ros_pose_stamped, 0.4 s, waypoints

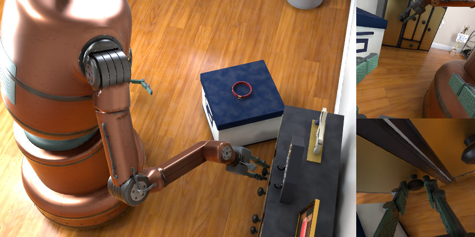R 586 -466 258, 62 -21 -76, -66 -67 -35, 34. L 326 119 205, 20 -98 -7, -98 -21 7, 138. Camera -20 -1121 1877, 22 53 -82, 88 -47 -6
right_pose: {position: {x: 0.5862, y: -0.4659, z: 0.2584}, orientation: {x: -0.845, y: 0.405, z: -0.346, w: 0.040}}
right_gripper: {position: 0.0343}
left_pose: {position: {x: 0.3260, y: 0.1186, z: 0.2051}, orientation: {x: 0.584, y: -0.441, z: 0.512, w: 0.450}}
left_gripper: {position: 0.1380}

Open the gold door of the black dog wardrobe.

right_pose: {position: {x: 0.5685, y: -0.4202, z: 0.2581}, orientation: {x: -0.771, y: 0.542, z: -0.334, w: -0.009}}
right_gripper: {position: 0.0146}
left_pose: {position: {x: 0.3260, y: 0.1185, z: 0.2052}, orientation: {x: 0.583, y: -0.441, z: 0.512, w: 0.450}}
